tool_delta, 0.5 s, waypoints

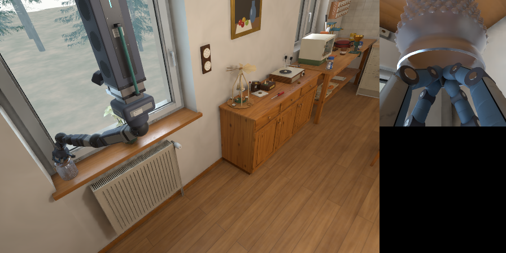R -1062 923 1127, -49 87 10, -75 -35 -56, 7, tips 0 -11 147, 10 0 148, 0 13 147, -13 0 147. Base. Camera 1073, -7 55 84, 99 12 0

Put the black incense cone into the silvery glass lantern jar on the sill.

R500499503499500499502t500499500i501500500m500501500r499500500 B500500500
